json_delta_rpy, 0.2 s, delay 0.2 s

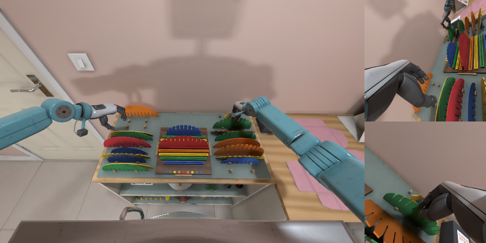R 603 -284 115, 0 0 -100, 100 -2 0, 0, tips 15 37 124, 21 52 125, 4 52 125. L 492 283 215, 10 -9 -99, -75 65 -13, 47, tips 15 -16 124, 21 -78 125, 4 -78 125. Base. Head 0 52. Camera 100 0 726, 61 0 -79, 0 -100 0

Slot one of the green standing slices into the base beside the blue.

{"right": {"position": {"x": 0.2, "y": 0.0, "z": 5.9}, "grip": 0.01, "thumb": {"thumb_x": 0.2, "thumb_y": 1.0, "thumb_z": -0.4}, "index": {"index_x": -0.6, "index_y": -0.9, "index_z": -0.5}, "middle": {"middle_x": 0.0, "middle_y": -1.4, "middle_z": -0.6}}}
